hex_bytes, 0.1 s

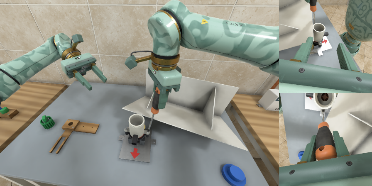R 63 257 282, 0 100 -1, -26 1 97, 33. L -155 238 359, 70 45 -55, -61 -1 -79, 54. Base. Head 8 39. Camera 487, 0 63 78, 100 0 0

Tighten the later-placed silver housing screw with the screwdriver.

8047E67FB8037F98F0FFF80080080080080080082F800800800800800
